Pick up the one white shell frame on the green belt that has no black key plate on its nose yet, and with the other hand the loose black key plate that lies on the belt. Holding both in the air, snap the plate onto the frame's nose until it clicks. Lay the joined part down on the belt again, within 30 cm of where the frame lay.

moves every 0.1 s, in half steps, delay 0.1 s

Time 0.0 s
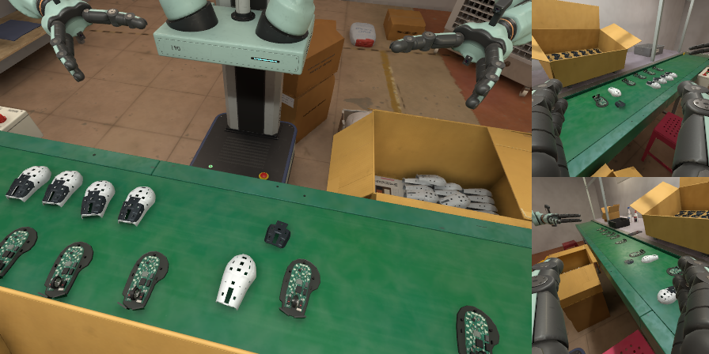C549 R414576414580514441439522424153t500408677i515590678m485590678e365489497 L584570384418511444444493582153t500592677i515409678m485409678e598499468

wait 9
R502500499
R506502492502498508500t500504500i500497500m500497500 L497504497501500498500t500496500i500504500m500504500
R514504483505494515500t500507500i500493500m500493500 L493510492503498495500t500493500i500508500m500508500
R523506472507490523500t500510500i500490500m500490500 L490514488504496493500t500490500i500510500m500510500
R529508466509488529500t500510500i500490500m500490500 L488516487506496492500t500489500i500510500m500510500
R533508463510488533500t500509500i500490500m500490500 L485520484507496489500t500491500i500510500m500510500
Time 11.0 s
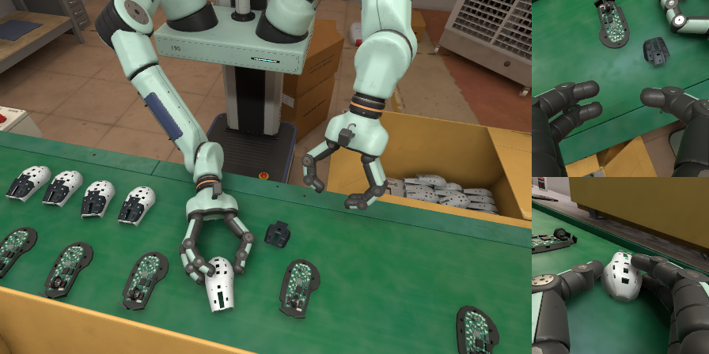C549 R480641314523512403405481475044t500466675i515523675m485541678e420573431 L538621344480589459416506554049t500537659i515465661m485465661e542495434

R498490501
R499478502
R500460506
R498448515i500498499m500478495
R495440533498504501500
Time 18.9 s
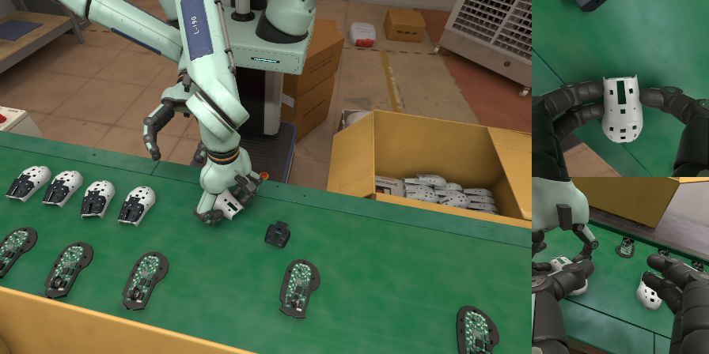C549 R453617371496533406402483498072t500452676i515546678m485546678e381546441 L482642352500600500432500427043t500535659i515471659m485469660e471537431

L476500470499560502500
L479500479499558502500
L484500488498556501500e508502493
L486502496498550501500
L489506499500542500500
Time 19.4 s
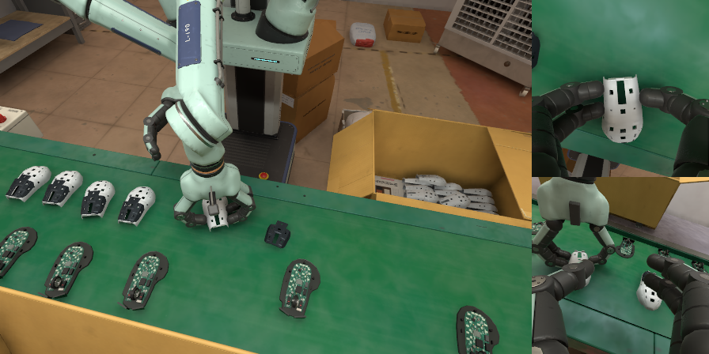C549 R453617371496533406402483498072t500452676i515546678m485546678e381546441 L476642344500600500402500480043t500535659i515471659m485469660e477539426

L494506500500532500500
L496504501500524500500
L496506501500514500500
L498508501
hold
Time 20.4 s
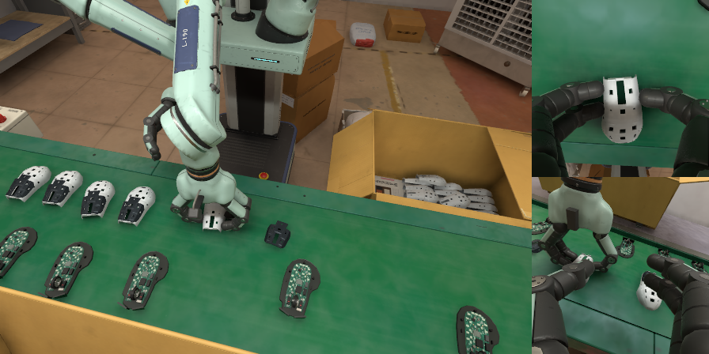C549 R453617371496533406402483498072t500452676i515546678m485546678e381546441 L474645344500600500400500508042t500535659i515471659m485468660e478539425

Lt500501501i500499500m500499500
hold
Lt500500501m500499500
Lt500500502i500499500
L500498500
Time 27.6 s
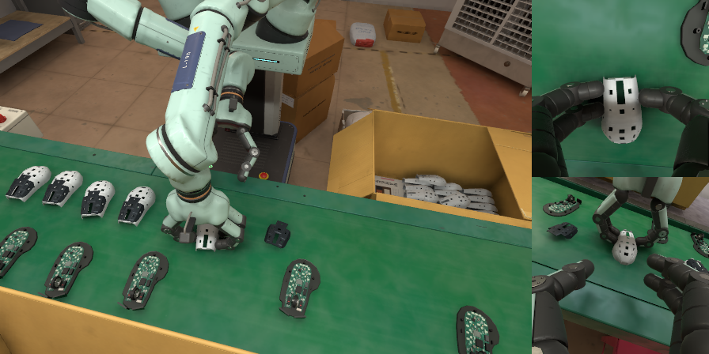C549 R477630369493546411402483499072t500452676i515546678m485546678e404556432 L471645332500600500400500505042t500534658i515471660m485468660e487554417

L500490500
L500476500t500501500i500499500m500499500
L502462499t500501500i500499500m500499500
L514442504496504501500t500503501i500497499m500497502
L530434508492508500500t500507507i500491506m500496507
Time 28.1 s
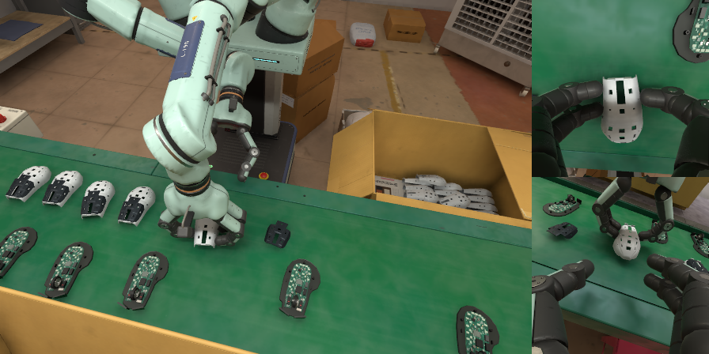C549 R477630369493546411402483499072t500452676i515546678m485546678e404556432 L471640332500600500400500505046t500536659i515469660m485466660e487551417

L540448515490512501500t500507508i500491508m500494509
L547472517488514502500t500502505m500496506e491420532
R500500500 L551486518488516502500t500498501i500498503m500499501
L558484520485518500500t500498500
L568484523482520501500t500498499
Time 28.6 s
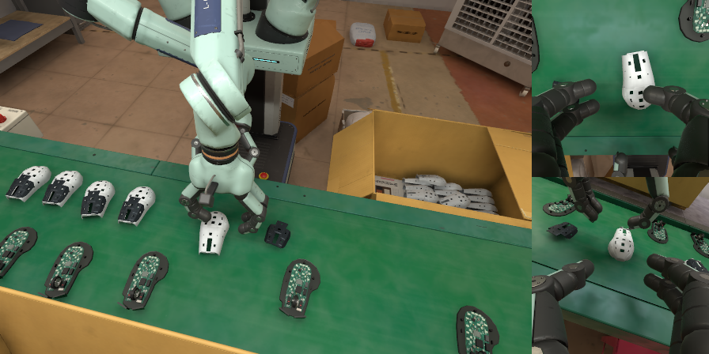C549 R477630369493546411402483499072t500452676i515546678m485546678e404556432 L483629335497599489402499518058t500541666i515460668m485460668e485528425

L577484527480522502500
L584484529480524504500t500501500
R498500492 L586484530478524504500
R491500471500496500500 L588484530478526503500
R484500455500494500500 L586484528478526503500
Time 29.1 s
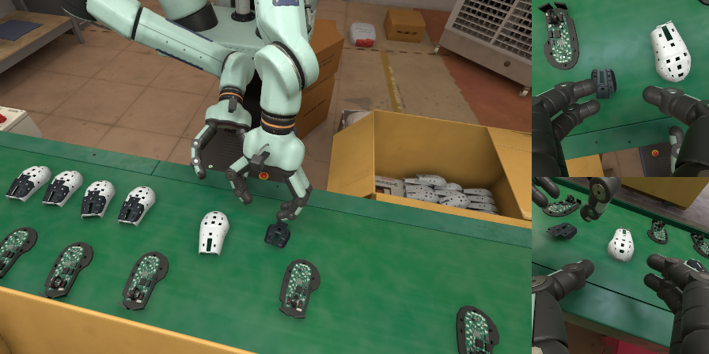C549 R477630368493545411402483499072t500452676i515546678m485546678e404556432 L505625342489595471408501539058t500541666i515460668m485461668e501505431

R483500451500494500500e478498504 L576486525480522504500
R488500462500494500500e480502504 L565488522484518503500
R492500481 L551490516488514502500
L533492511492510500500
L516496506
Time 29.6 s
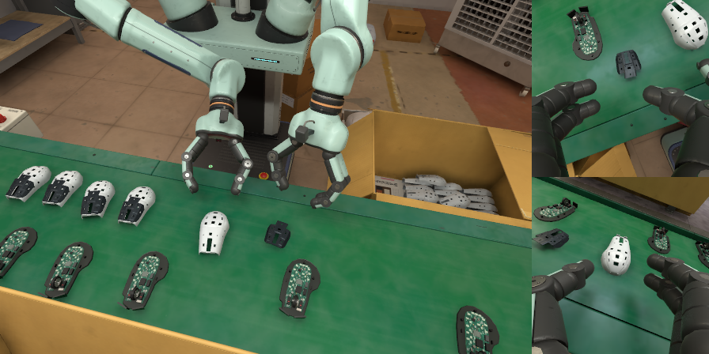C549 R474630359496546411402482495072t500452676i515546678m485546678e400555433 L522621348482589459416507554058t500541666i515460668m485461668e532494435

R500500500
hold
hold
R502504493494500500500 L502498499t500497496i500503496m500503496
R502510485487500500500 L504498499t500495496i500501500m500501500
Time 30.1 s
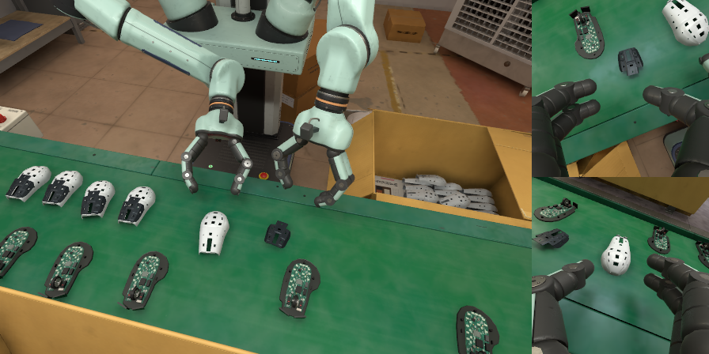C549 R474630359497546411402483495072t500452676i515546678m485546678e400555433 L523621348481589459417508555058t500541666i515460668m485461668e536493436

R504516478482500501500 L504500499501500502500t500494499i500504500m500504500
R505520474477500501500 L504500499t500499498i500502496m500502496
R505520474475500501500 L504500499t500498500i500502499m500501499
R503520474477500501500 L504500499500498500500t500497500i500504498m500504498
R503518476479500500500 Lt500501498i500500497m500500497
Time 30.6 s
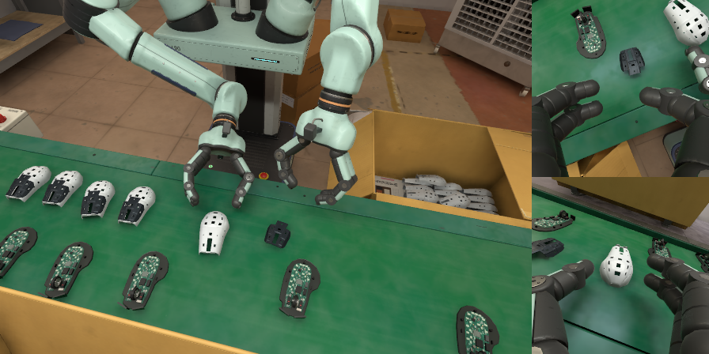C549 R475634352496528404402481499072t500452676i515546678m485546678e404565432 L524621348480589459416507555049t500536662i515464664m485464664e537493436

R504518478481500499500 L502500501t500500501i500501499m500501499
R504518478484500501500 L504500501t500496499i500504498m500503498
R501516477487498500500 Lt500501498i500499500m500498500
R502516479492498500500 L504498499t500499498i500502499m500502499
R501516481494500500500 Lt500503498i500498498m500498498
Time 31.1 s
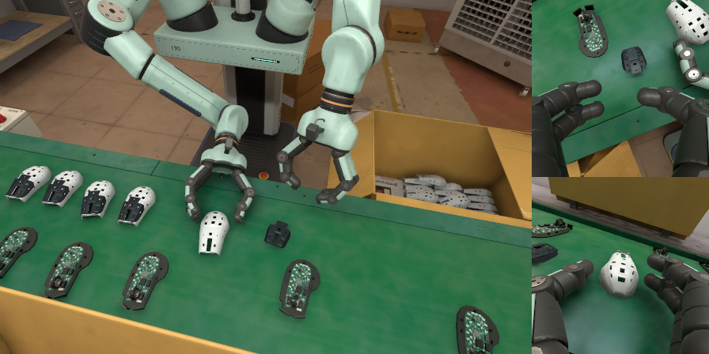C549 R475638346496515401402481501072t500452676i515546678m485546678e409575432 L525621348481589459416507554043t500533661i515467662m485467662e538493436

R500512485 L502500499t500502499
R499508490 L502500499501498502500i500498499
R498506494 L502500499m500499500
L502500499500500500500
hold
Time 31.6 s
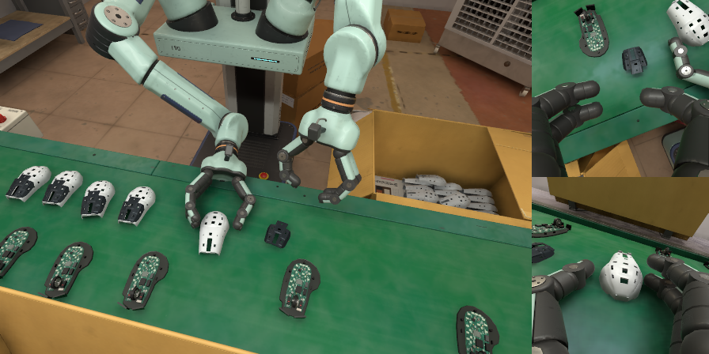C549 R476641343496512401402482501071t500452676i515546678m485546678e411578432 L525621347480589459416506553048t500536659i515465661m485465660e538493436

hold
Rt500502501i500498500m500498500
Rt500505501i500495500m500495500
Rt500508500i500491500m500491500
Rt500511500i500489500m500489500
Rt500512500i500488500m500488500
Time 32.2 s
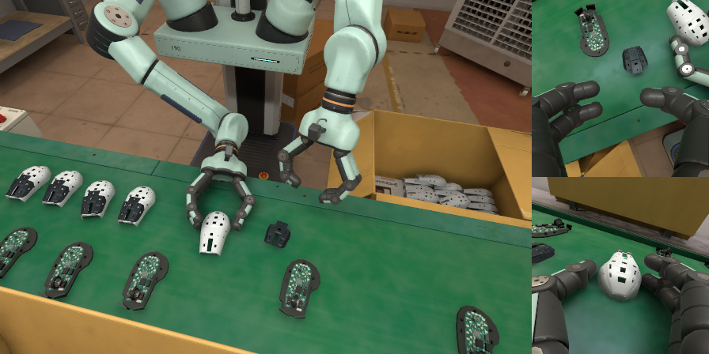C549 R476641342496512401402482501061t500457677i515540678m485541678e411578432 L526621347481589459416506553049t500536659i515465661m485465661e538493436

Rt500499500i500488500m500501500
Rt500505499i500498499m500495499
Rt500512497i500496498m500489497
Rt500518495i500494497m500485496
Rm500485497
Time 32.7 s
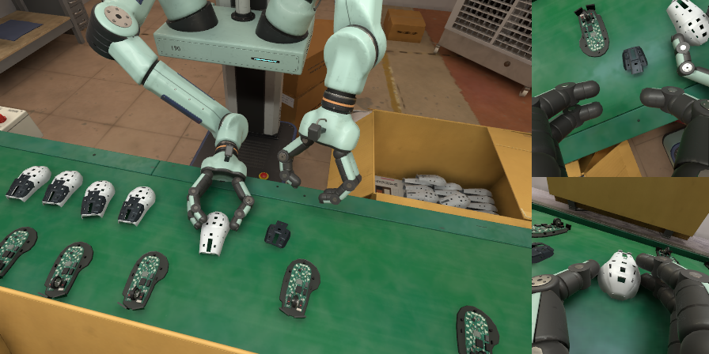C549 R476641342496512401402482502052t500461677i515529677m485539678e411578432 L526621347481589459416506553049t500536659i515465661m485465661e538493436

Rt500517496i500493498m500482496
Rm500480496
R498500501
R498494501i500498500m500479496
R498486501
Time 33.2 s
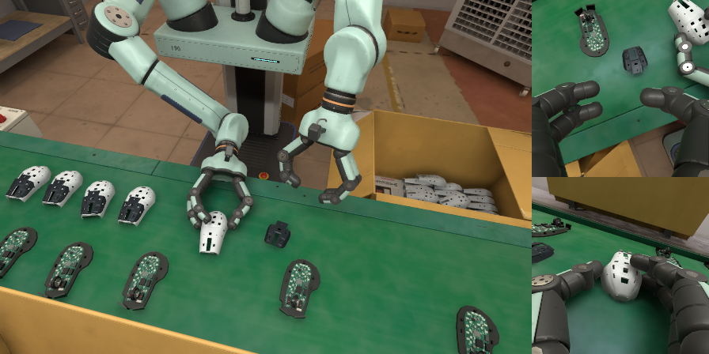C549 R476641342496512401402482502043t500466675i515522675m485540678e411578432 L526621347481589459416506553049t500536659i515465661m485465661e538493436

R499476502
R501468502
R501470502
R501476502
hold
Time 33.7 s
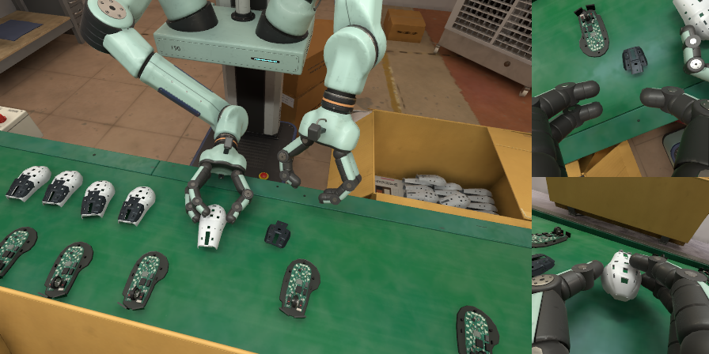C549 R475634343496512401402481502043t500465676i515521675m485539678e410574432 L526621347481589459416506553049t500536659i515465661m485465661e538493436

R500496500
Rt500514497i500498499m500479495
hold
R500498500
R501488502
R500474508 L498502499
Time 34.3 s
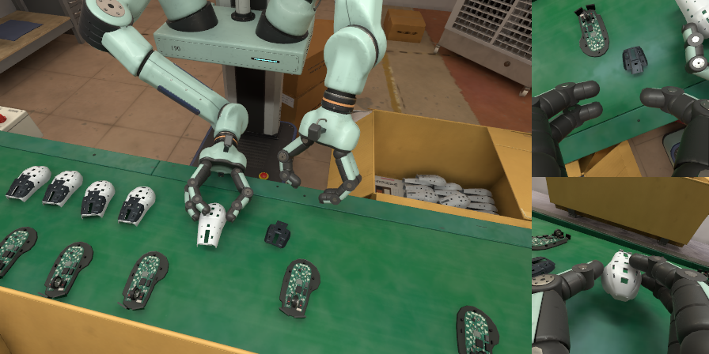C549 R475633343496512401402481502042t500466676i515521675m485539678e409573432 L526621347481589459416506553049t500536659i515465661m485465661e538493436

R499462517498498501500 L492506494506498498500
R499454523494496500500 L484510488511494497500
R499448530492494500500 L473516479519492494500
R498448536490494501500 L467524474524490491500
R496454535489494499500 L464530469528488489500
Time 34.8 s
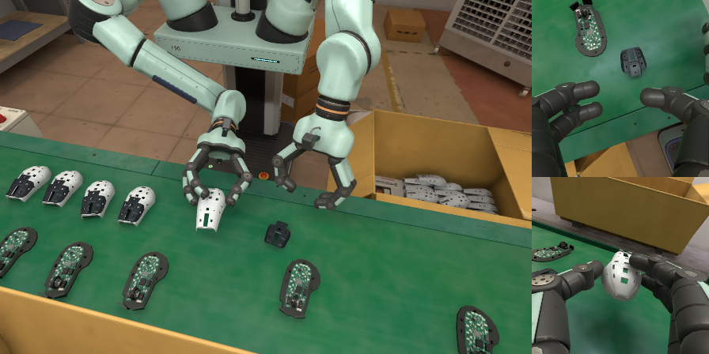C549 R476623348499509400402481499042t500466676i515521675m485539678e404567432 L523623345484593466414504551049t500536659i515465661m485465661e527497432

R497464530491494498500 L461534468528486489500
R498470521494494500500 L466536471526488490500
R501478516494496502500 L470538476522490491500
L475538478519492494500
R501498502 L478538482515494495500
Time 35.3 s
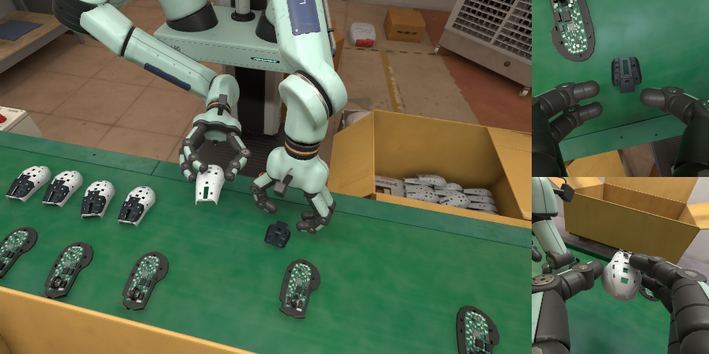C549 R475614355504503400402481496042t500466676i515521675m485539678e399563433 L514631339494599487409500543049t500536659i515465661m485465661e505518421

R500500500 L486532488511494497500
L489524493508496498500
L494512495
hold
hold
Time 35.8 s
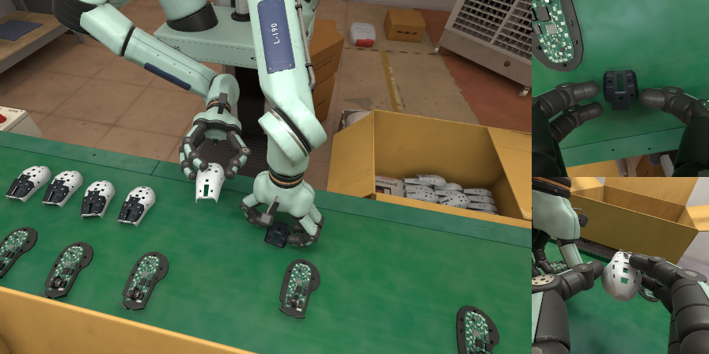C549 R475613356504502400402480496042t500466676i515521675m485539678e399563433 L510640335498600498407499538049t500536659i515465661m485465661e502532416

hold
hold
L500510500
L500520500
L500524500
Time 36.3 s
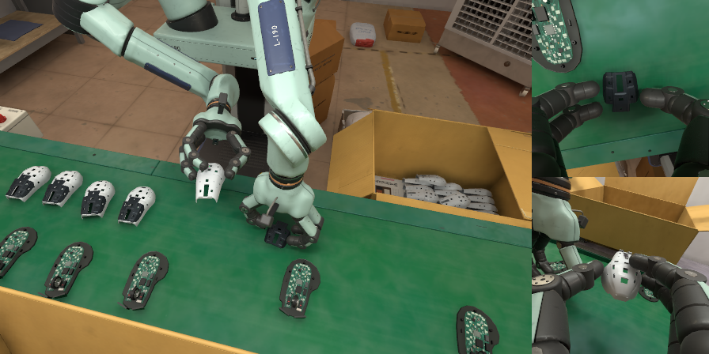C549 R475613356504502400402480496042t500466676i515521675m485539678e399563433 L510641335498600498407499538049t500536659i515465661m485465661e502532416

L500520500
L501516502
L501512502
hold
hold
Lm500499502
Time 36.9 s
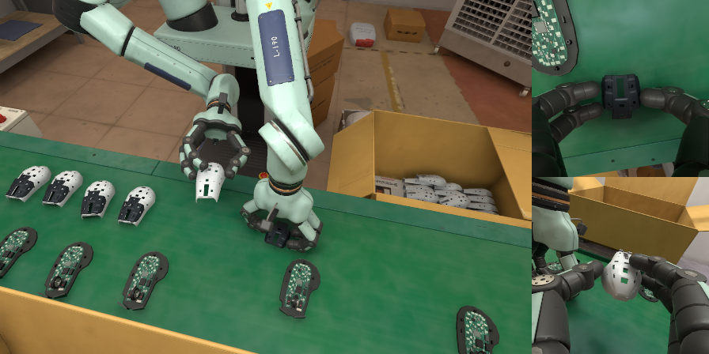C549 R475613356504502400402480496042t500466676i515521675m485539678e399563433 L510645335499600498407500538048t500536659i515466660m485466659e502534415

hold
Lt500499500i500502500m500501501
Lt500495500i500505500m500505501
hold
Li500505500
Lt500499500i500505500m500500501
Lt500498499i500501500m500501500
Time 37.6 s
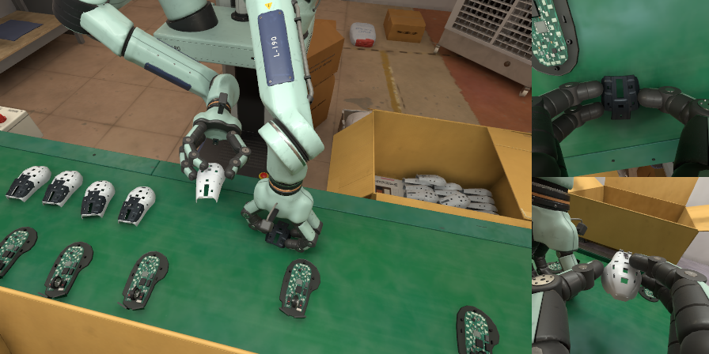C549 R475613356504502400402480496042t500466676i515521675m485539678e399563433 L510645335499600498407500538042t500533659i515470660m485467660e502534415

Lt500495498i500502499m500503500
Lt500493497i500504498m500505499
Lt500492497i500505498
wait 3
L498504501
L499494502
L499478502
L496454501500498500500t500495498i500504498
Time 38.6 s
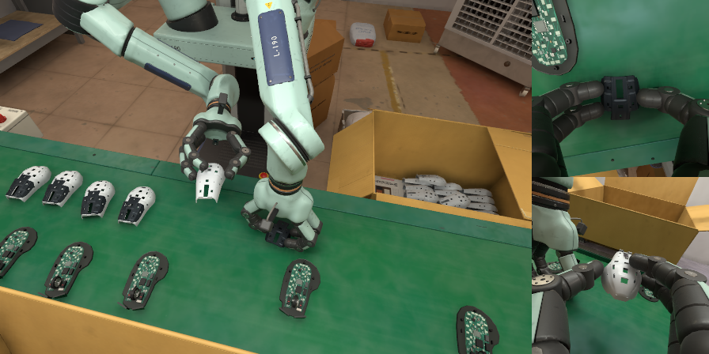C549 R475613355504502400402480496042t500466676i515521675m485539678e399563433 L510644335498600498407499538041t500532659i515470660m485467660e502534415

L495434504500496500500t500497499i500502499m500503500e490466516
L493416506500490500500
L490402509500486500500
L488394508500484500500
L485394511502482499500
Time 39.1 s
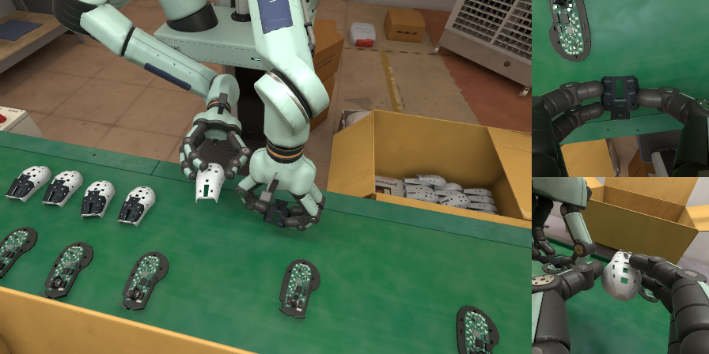C549 R475613356504501400402480496042t500466676i515521675m485539678e399563433 L508623337498600497405499530041t500532659i515470660m485467660e500523420

L474398516504480499500
Rt500513498i500498500m500478495 L459406523504476499500
L441424532503474497500
L426446539505472496500
L426468537507474496500
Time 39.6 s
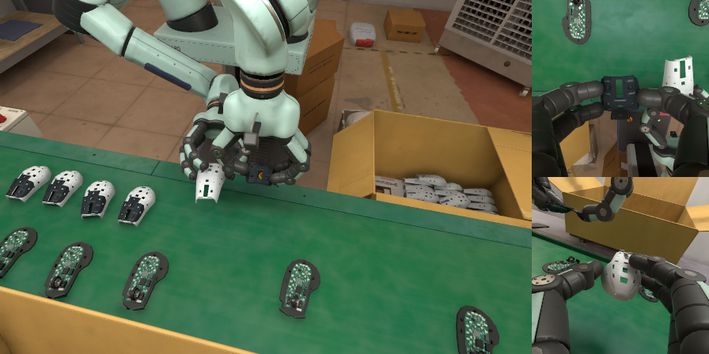C549 R475613356504501400402480496042t500465677i515520675m485539678e399563433 L500601342499600498401500512041t500532659i515470660m485467660e495511430

L433486533505480496500e449506524
L447496526505486496500
L460498520503490497500
L482500510502494499500
L495502504
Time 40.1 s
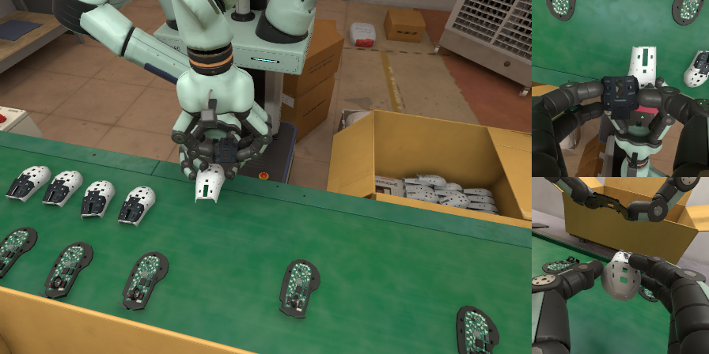C549 R475613356504502400402480496042t500465677i515520675m485539678e399563433 L483596350503600502400503494041t500532659i515470660m485467660e484511436

L500500500
hold
L498502499
L489512493500502500500
L478522484500504500500
L471530480500506500500
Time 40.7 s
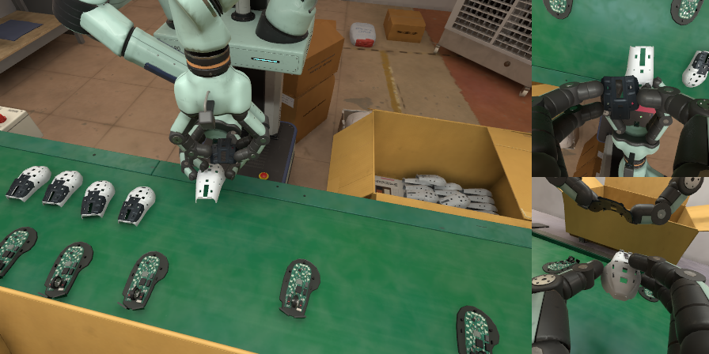C549 R475613356504502400402480496042t500465677i515520675m485539678e399563433 L482597350503600502400503494041t500532659i515470660m485467660e483512436

L468532478500506500500
L471532481500504500500
L476532484500504500500
L484532490
L492530494
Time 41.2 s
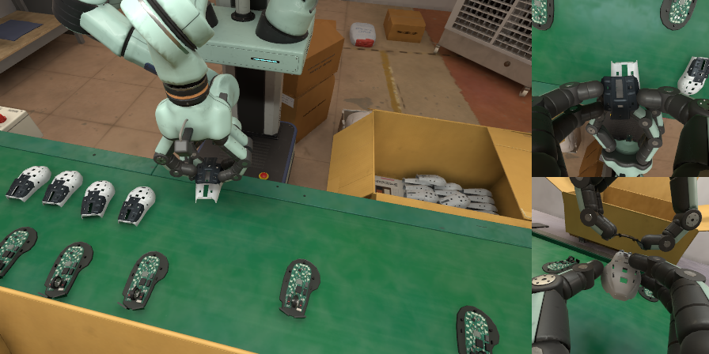C549 R475613356504502400402480496042t500465677i515520675m485539678e399563433 L475605345503600503400503499041t500532659i515470660m485467660e482522430

L496524499
L498520501
L500516500i500503499m500504499
L500514500
L500510500i500505498m500505499
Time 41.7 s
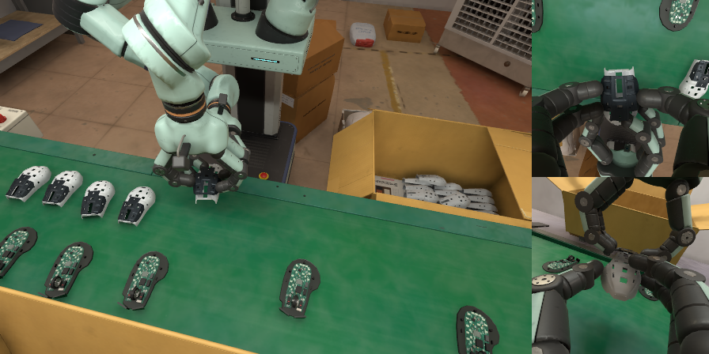C549 R475614356504502400402481496042t500465677i515520675m485539678e399563433 L473611344503600503400503499042t500532658i515469661m485467660e481525429

hold
R500494500
Lt500495499i500506496m500506499
hold
L501498502
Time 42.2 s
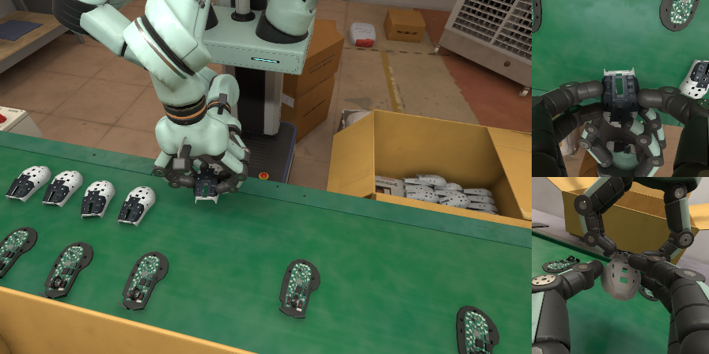C549 R475614356504502400402481496042t500465677i515519675m485539678e398563433 L473612344503600503400503499042t500532658i515470661m485467658e481525429

L501488502
L499486502
R500500500500500500500 L498490501
L499496496t500495499i500504498m500504500
L500498494
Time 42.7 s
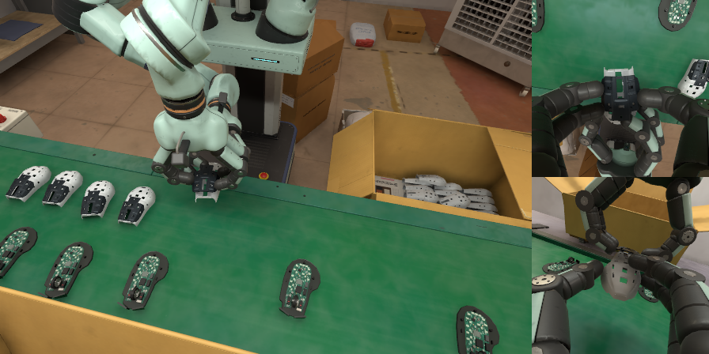C549 R475613356504501400402481496042t500465677i515519675m485539678e398563433 L473609344503600503400503499041t500533659i515471659m485468659e482524429

Lt500494498i500505498m500504499
R500502500 L501498498t500496499i500503499m500503500
hold
hold
L502500499492498500500
L503502497484498501500
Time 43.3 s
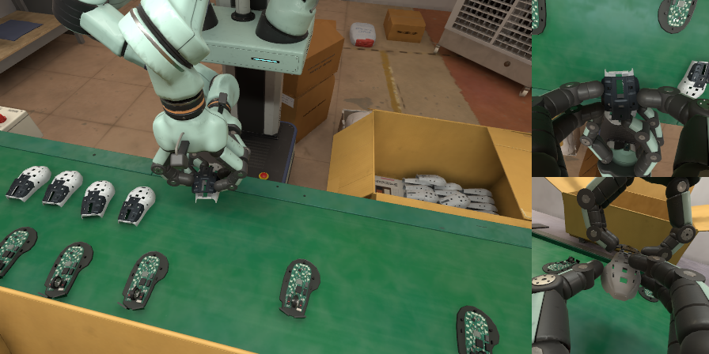C549 R475613356504501400402481496042t500465677i515519675m485539678e399563433 L473609343503600503400503499041t500532659i515471660m485468659e482525428

L502504499484498501500
L502510499489498499500
L500510500494500500500
L498508501
L498504501
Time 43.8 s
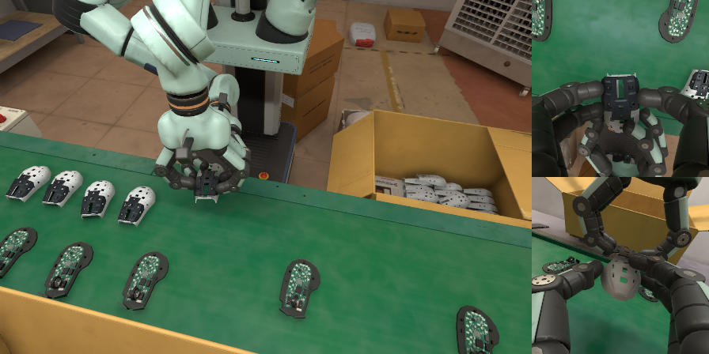C549 R475613355504502400402481496042t500465677i515519675m485539678e399563433 L474611342503600492400502497041t500532659i515471660m485468660e478520434

L501504502
L499502504
L497500505502500499500
L497502503508500500500
L499506502515500500500
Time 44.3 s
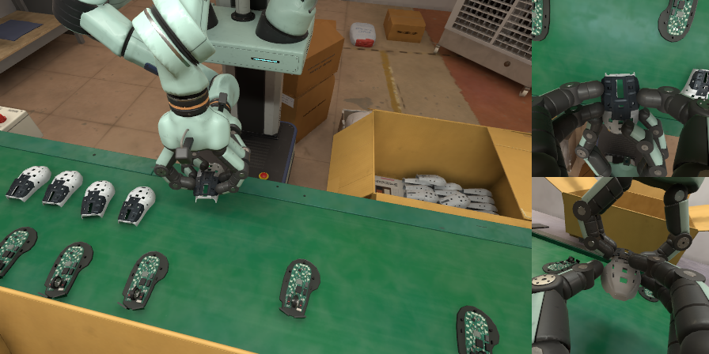C549 R475613356504501400402481496042t500465677i515519675m485539678e398563433 L474612343503600492400502498040t500532659i515471660m485468660e478520434

hold
hold
hold
Lt500495498i500505498m500504499
Lt500496499i500504499
